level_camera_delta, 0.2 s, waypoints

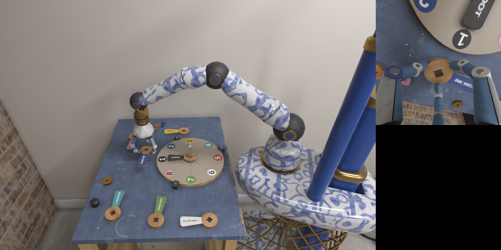R -207 726 841, -1 100 -1, -15 -1 -99, 51, tips 0 -33 146, 29 16 146, -29 17 146. Base. Camera 784, -1 58 82, 100 2 0

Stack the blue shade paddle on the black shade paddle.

R553462494500575498485t500523491i473485487m529483486 B500500500
